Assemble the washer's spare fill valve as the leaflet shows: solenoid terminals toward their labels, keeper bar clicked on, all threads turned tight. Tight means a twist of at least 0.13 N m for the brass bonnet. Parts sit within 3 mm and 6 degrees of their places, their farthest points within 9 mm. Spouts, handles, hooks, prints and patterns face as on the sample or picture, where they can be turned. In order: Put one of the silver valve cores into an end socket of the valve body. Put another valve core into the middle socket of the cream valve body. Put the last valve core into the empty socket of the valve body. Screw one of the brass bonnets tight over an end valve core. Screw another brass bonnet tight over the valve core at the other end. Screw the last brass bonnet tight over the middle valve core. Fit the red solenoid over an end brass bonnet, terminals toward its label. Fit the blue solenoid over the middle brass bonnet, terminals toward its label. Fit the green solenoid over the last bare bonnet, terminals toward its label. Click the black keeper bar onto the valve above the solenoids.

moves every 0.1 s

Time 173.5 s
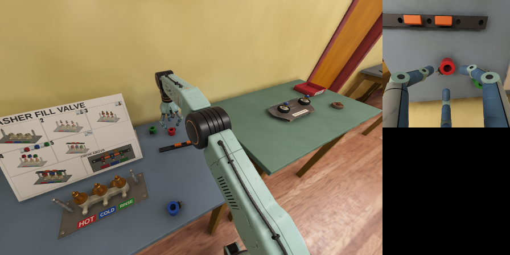C541 R472625394501600500402501518057t500464646i532518646m468518646e513564318

hold
hold
R499506500
R499512499
R498518499
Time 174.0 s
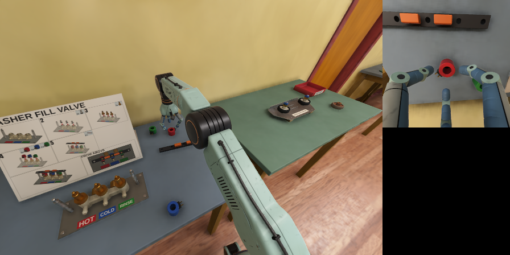C541 R472628394501600500402501518057t500464646i532518646m468518646e513563318

R498520499t500504500i496498500m504498500
R499519500
R500515500t500504500i496498500
R500511500t500504500i496498500m504498500
R500506500t500504500i496498500
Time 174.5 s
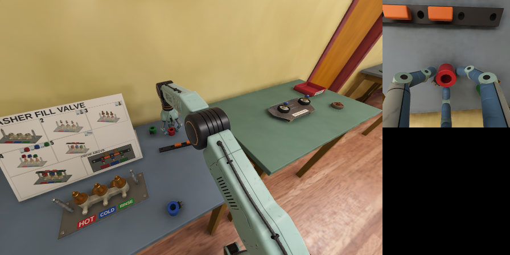C541 R471637394501600500402501518046t500469646i527516646m473516646e512564318

R500503500499500500500t500504500i496498500m504498500
Rt500504500i496498500m504498500
Rt500504500i496498500
Rt500504500i496497500m503498500
Rt500501499i497498499
Rt500506497i491495496m509495496
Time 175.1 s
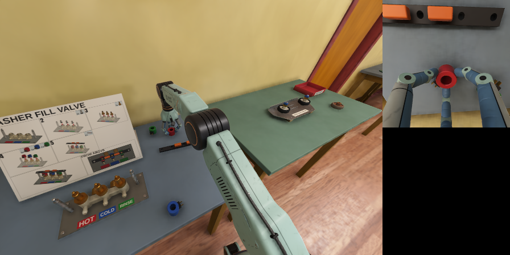C541 R471637394501600499402501518038t500474647i523514647m476514647e512565319

R500499500t500511495i485491493m515491493
R500495500t500513495i484491492m516491492
R499489499500501500500t500512496i485491493m515491493
R496481495500505500500
R493475490500509500500
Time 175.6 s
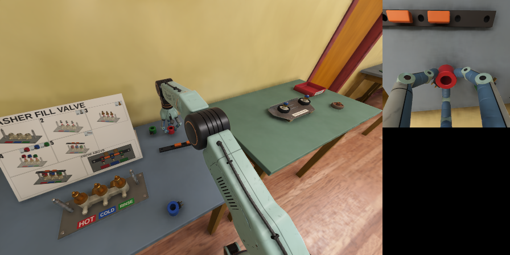C541 R471632393501600499402501521035t500475646i522513646m477513646e512564318

R487473482500514500500
R482472475500517500500
R479476471500518500500
R477481468500519500500
R475485467500519500500
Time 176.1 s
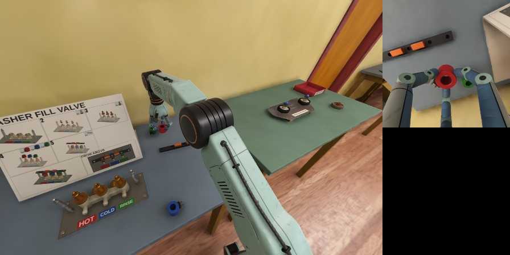C541 R461619380501600499414501550035t500475646i522513646m477513646e510551308

R475487466500518500500
R475489466499518500500
R475490465499519500500
R474492465500519500500
R474492465500518501500
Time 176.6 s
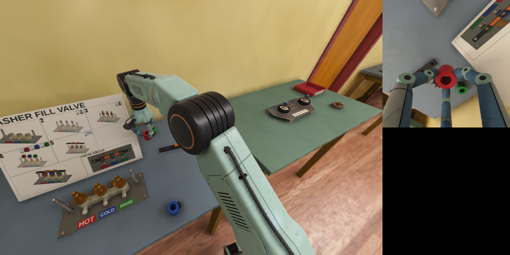C541 R447613360501600500436501577035t500475646i522513646m477513646e506542298

R474492465499518501500
R474492465499519500500
R474492465500519500500
R475492466500518500500
R475492465499518500500
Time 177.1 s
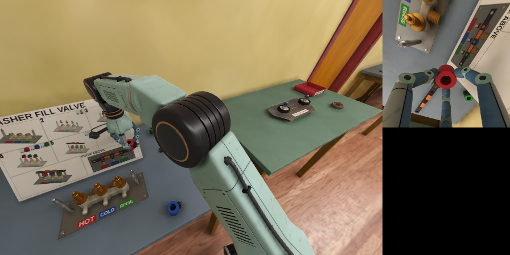C541 R433609341501600500467501594035t500475646i522513646m477513646e501538289

R475492466499518500500
R474492465500519500500
R474492465500519500500
R474492464499519501500
R475492466499518501500
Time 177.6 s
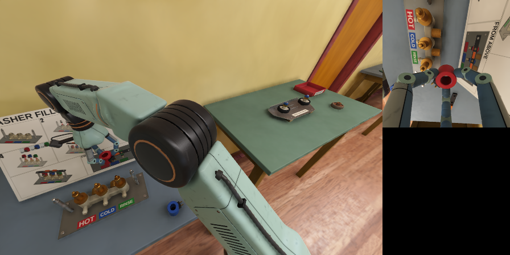C541 R420605322501600499502501600035t500475646i522513646m477513646e495538281

R475493466500518500500
R474493465500519500500
R475494466500519500500
R477495468500518500500
R480500473499518500500
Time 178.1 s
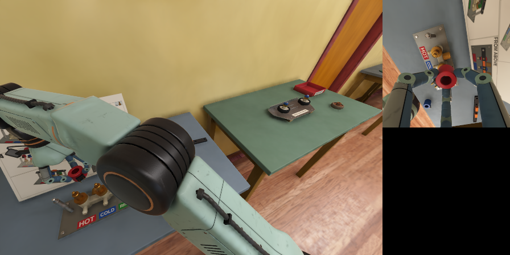C541 R406601303501600500536500593035t500475646i522513646m477513646e487542274

R484504478499518500500
R489509485500518500500
R493511490500518501500
R496510495500515501500
R499507498500512500500
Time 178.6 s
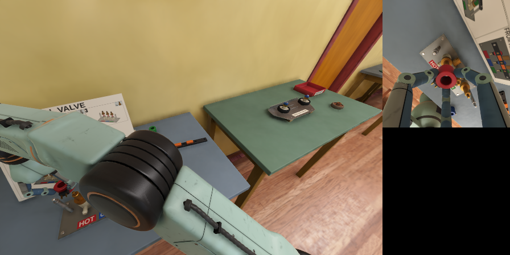C541 R400605295500600499564500577035t500475646i522513646m477513646e483545271

R500504500500507500500
hold
hold
R501502500
R502506500
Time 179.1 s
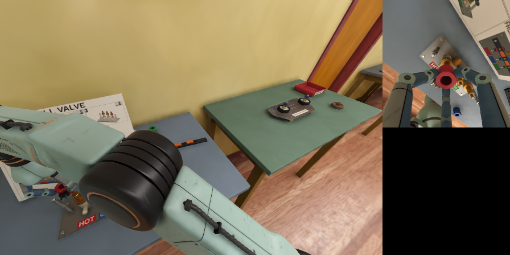C541 R401607295500600499569500573035t500475646i522513646m477513646e484544271

R503511501500500499500
R503515501
R502517500
R501517500
R500517500
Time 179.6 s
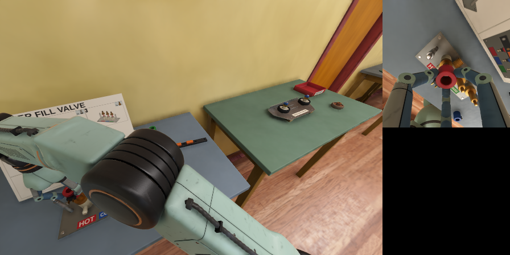C541 R402615296501600499569500572035t500475646i522512646m477513646e484544271

R500517500
R500515500
R500512500
R500508500
R500504500
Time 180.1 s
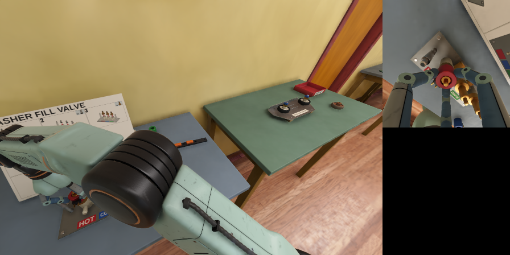C541 R402622296501600499569500572035t500475646i522512646m477513646e483545272

R500502500
Ri485492493m514491494
hold
hold
R500501500t500506498i492496497m507495497
R500500500t500499500i500500501m501500500
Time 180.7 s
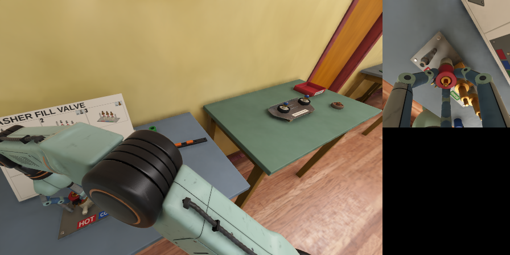C541 R402622296501600499569500573035t500474646i522513646m477513646e483545272

Rt500498500i502501500m498501500
Rt500496500i504502500m497502500
Rt500496500m497502500
hold
Rt500498500i503501500
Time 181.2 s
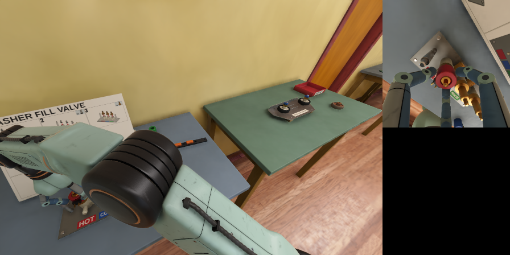C541 R402622296501600499569500572045t500469646i526515646m473515646e483545272

R500497500i502501500m499501500
R500494500t500499500i502501500m499501500
R500489500
R501486500500499500500t500495500i504503500m496503500
R505484502500495500500
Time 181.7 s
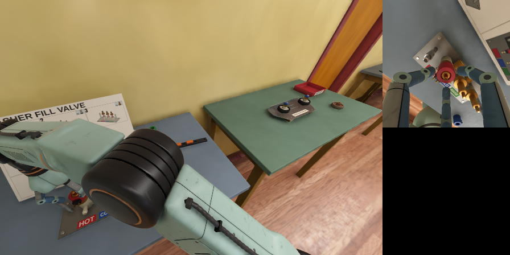C541 R402617296501600499568500574052t500466646i529517646m471517646e484544271

R510485504500491500500
R516487507500487500500
R521490509500483500500
R526493511500482500500
R529495512500482500500
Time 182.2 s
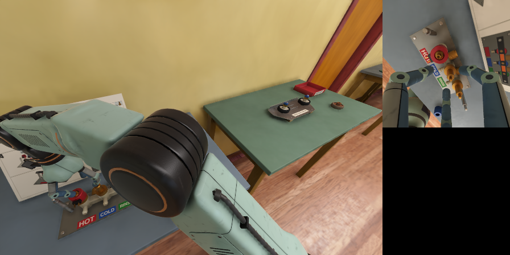C541 R413612300501600499544500590057t500464646i531518646m469519646e492536272

R530497512500482500500
R530499512500482500500
R530500511500482499500
R531501510500482499500
R531501507500482500500
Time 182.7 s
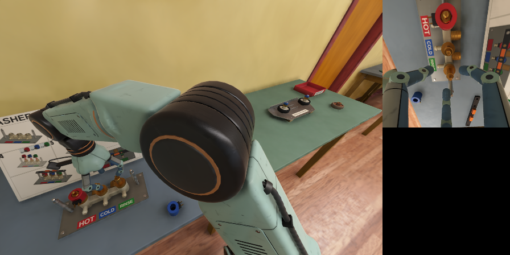C541 R430611306501600499511501599057t500464646i531518646m469519646e505527273

R532501505500482500500
R532501502500482499500
R532502500500482499500
R532502497500482500500
R532502495500482500500
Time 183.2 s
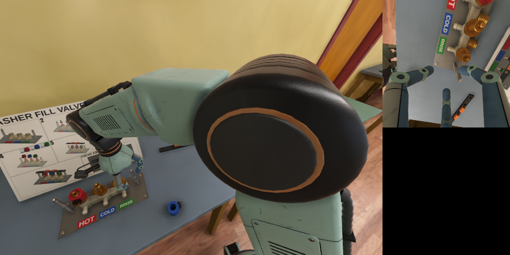C541 R448612307500600499476501597057t500464646i531518646m469519646e518519270

R532503492500482499500
R531504491500482499500
R530503489500482500500
R529503488500482500500
R529504486500482499500
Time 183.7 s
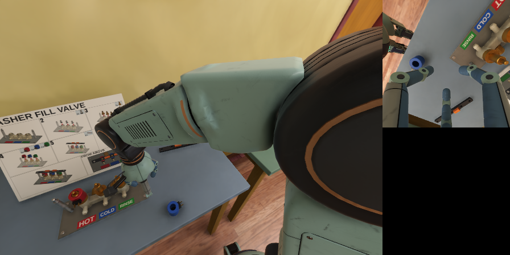C541 R464614301500600500444500583057t500464646i531518646m469519646e531513264

R529504486499482499500
R529504486499485499500
R528505487500489500500
R526507488500494500500
R523508489
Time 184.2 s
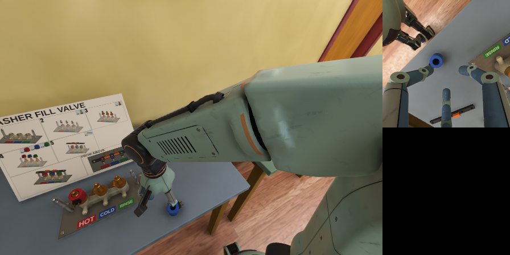C541 R480618294500600499428501570057t500464646i531518646m469519646e543510258

R518510491
R514512493
R509512496
R505510498
R502507499
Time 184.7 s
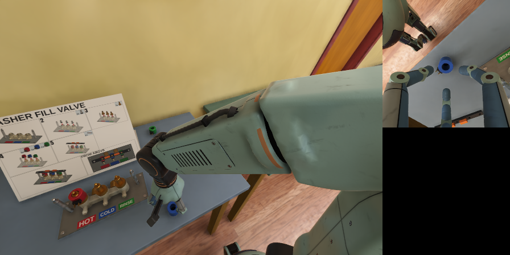C541 R485623291501600499428501570057t500464646i531518646m469519646e546510256

R501505499
R500503500
hold
hold
hold
R500506500
